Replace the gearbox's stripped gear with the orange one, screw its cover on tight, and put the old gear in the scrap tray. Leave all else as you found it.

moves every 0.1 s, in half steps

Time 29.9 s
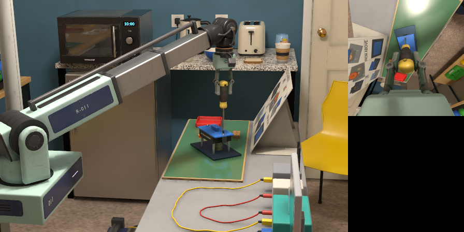C516 R541629764499600499406499465032e523579750

R501506501500342500500
R501506501500342500500
R500506500500344500500
R500506500501342499500
R500504500501350499500
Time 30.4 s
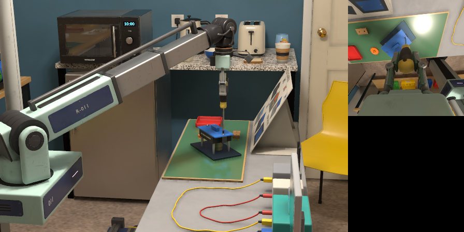C516 R541629764500600499490499401032e522578750

R500496500500392500500
R501488501499448499500
R500484500500528500500
R500484500500592500500
R500490500500634500500
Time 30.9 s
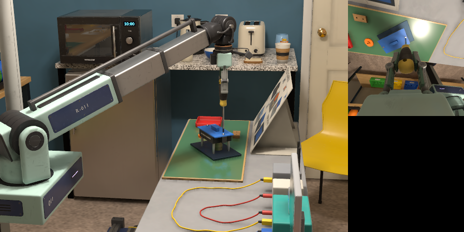C516 R541626764501600499494499400032e522577750

R500496500500650500500
R500498500500654500500
R499498499500654500500
R501500499500654500500
R499500499500654500500
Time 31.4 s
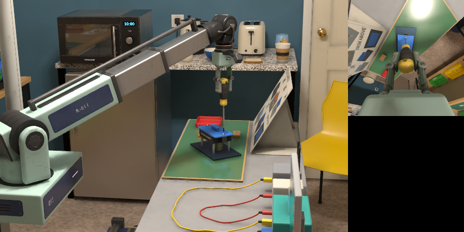C516 R541626764500600499409499459032e523576750

R500500500501654501500
R499500499501656501500
R500498500501656501500
R499500499499656501500
R500500500500654500500
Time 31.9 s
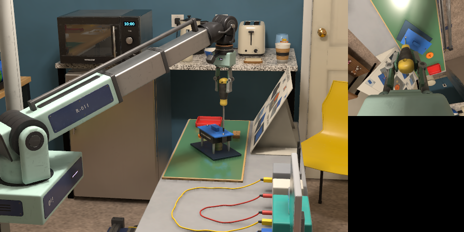C516 R541626764499600501423499564032e523576749

R500500500500654500500
R500500500500654500500
R500498500501656501500
R500500500501656501500
R500498500500656500500
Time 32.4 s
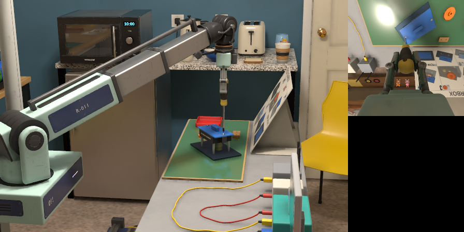C516 R541626764500600502523498597032e522576748

R499500501500656500500
R499500501500654500500
R499504501500654500500
R500508500500646500500
R500508500500606500500
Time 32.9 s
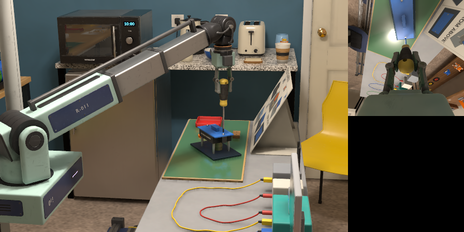C516 R541627764501600501597498525032e521577749

R500506500500558500500
hold
R500500500500506500500
hold
hold
hold
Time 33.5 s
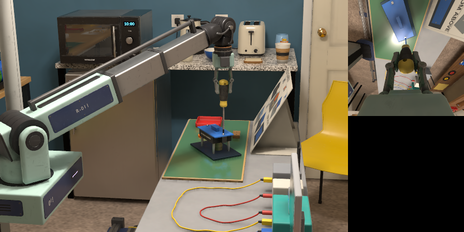C516 R541627764502600501600498509032e521577749

R500506500
R500514500500492500500
R500514500500450500500
R500508500500404500500
R500506500500366500500
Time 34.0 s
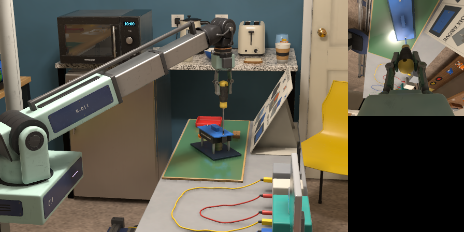C516 R541628764501600502592498539032e521579749

R500506500500350500500
R501506499500344500500
R501506499500344500500
R501506499500344500500
R501506499499344499500
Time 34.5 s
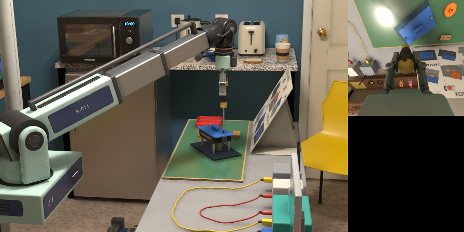C516 R541628764500600502507498600032e522578748

R500506500499342499500
R501506499499342499500
R503506500499344499500
R503506500499344499500
R503506500499344499500
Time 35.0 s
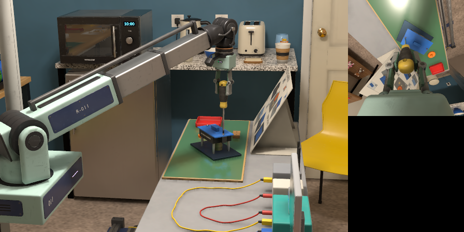C516 R541628764499600501414498550032e523578749

R501506501499344499500
R501506501499344499500
R501506501499344499500
R501506501499344499500
R501506501500344500500
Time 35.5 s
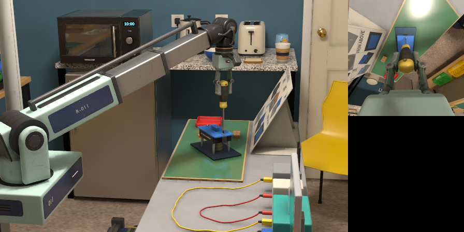C516 R541628764499600499416499445032e523578750

R501506501500342500500
R500506500500342500500
R500506500500342500500
R500504500500352500500
R500496500500394500500
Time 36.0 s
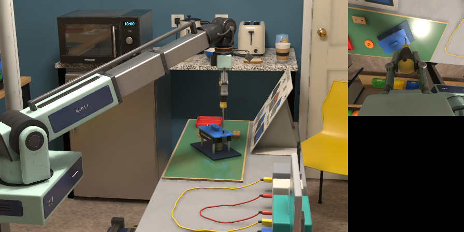C516 R541628764501600499510499401032e522578750

R500488500500450500500
R500484500500528500500
R500484500500592500500
R500490500500632500500
R501496499500648500500
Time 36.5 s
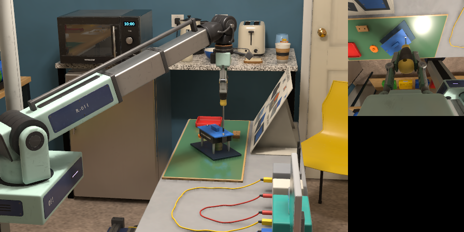C516 R541626764500600499474499404032e522576750

R501498499500652500500
R501498499500654500500
R500498500500656500500
R499498499500656500500
R499500499500656500500
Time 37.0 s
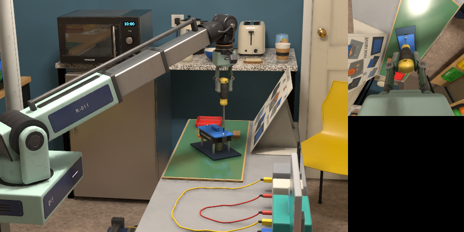C516 R541626764499600499402499480032e523576750

R499500499501654501500
R500500500501654501500
R500500500501654501500
R500500500499656501500
R499500499499656501500
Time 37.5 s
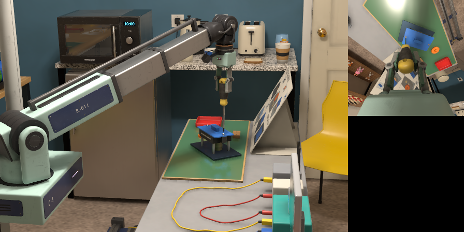C516 R541626764499600501439498579032e523576749

R497500500500656500500
R499500501500656500500
R499498501500656500500
R500498500501654501500
R500500500500654500500
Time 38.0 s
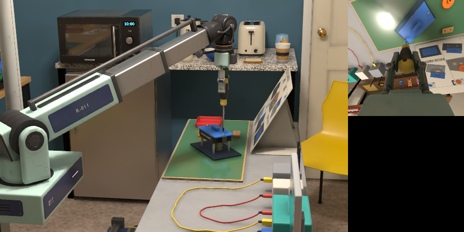C516 R541626764500600502544498590032e522576749

R500500500500654500500
R501504501500656500500
R501510501500648500500
R500516500500606500500
R499520501500550500500
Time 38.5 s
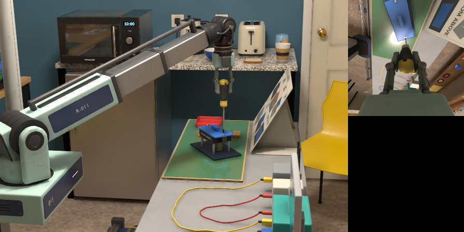C516 R541628764501600501599499514032e522577749

R497516500500472500500
R500508500500408500500
R500506500500366500500
R501506499500348500500
R501506499500344500500
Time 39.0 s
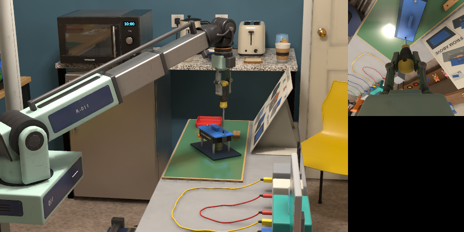C516 R541628764501600502567498574032e522578749

R501506499500342500500
R501506499500342500500
R500506500499342499500
R500506500499342499500
R500506500499342499500
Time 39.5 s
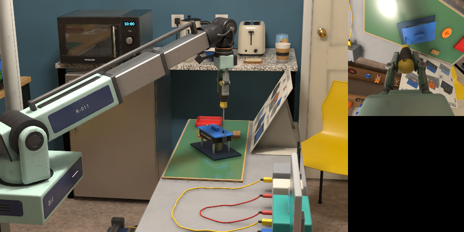C516 R541628764499600502463498593032e522578748

R503506500500344500500
R503506500500344500500
R503506500499344499500
R501506501499342499500
R501506501499342499500
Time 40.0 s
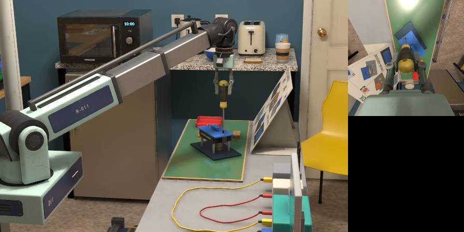C516 R541628764499600500400499509032e523578749

R501506501499342499500
R501506501500342500500
R501506501500342500500
R501506501500342500500
R500506500499342499500
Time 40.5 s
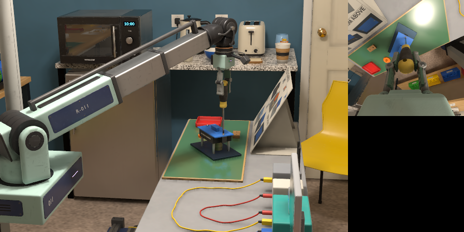C516 R541628764500600499448499414032e523578750

R500506500500342497500
R500506500501350499500
R500506500500392500500
R501506501500440500500
hold
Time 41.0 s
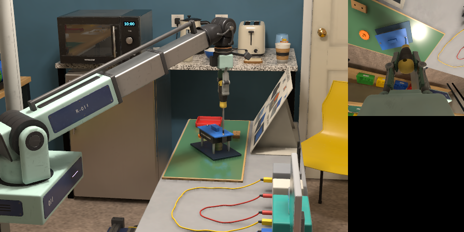C516 R541628764501600499525499403032e522578750

hold
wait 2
R500496500
R500488500500508500500
R500484500500548500500
R500482500500596500500
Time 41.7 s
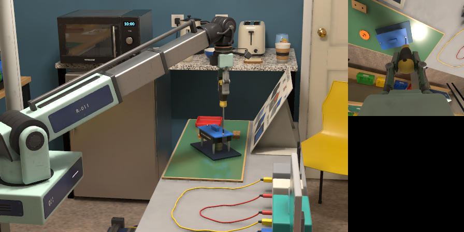C516 R541627764501600499520499402032e522577750

R501490499500634500500
R501496499500650500500
R501498499500654500500
R500500500500654500500
R500500500500654500500
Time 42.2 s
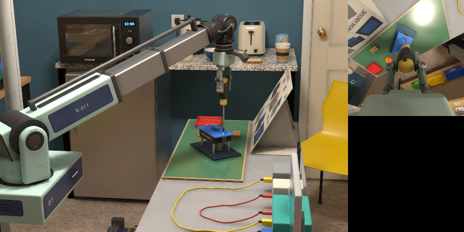C516 R541626764500600499427499432032e523576750

R499500499500656500500
R499500499501656501500
R499498499501656501500
R500498500501654501500
R500498500499654501500
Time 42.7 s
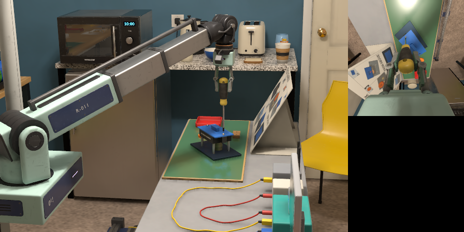C516 R541626764499600500406499535032e523576749

R500500500499656501500
R500500500500656500500
R500500500500656500500
R499500499500654500500
R500500500501654501500
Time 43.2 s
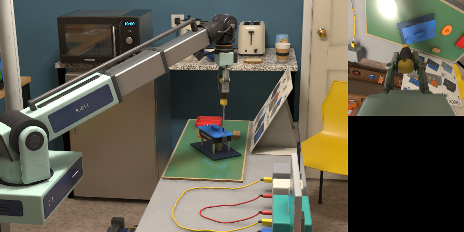C516 R541626764499600501490499599032e523576749

R500500500500656500500
R499500501500656500500
R499500501500656500500
R499504501500654500500
R500508500500646500500
